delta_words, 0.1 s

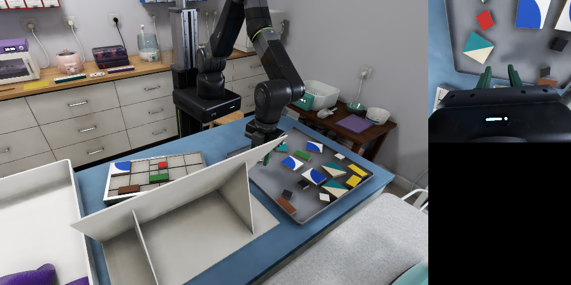R 154 482 582, -1 100 0, 75 1 -66, 37. Base. Camera 541, 0 58 81, 100 -1 0

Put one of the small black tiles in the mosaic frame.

R right 49 near 22 cw 6 B500500500
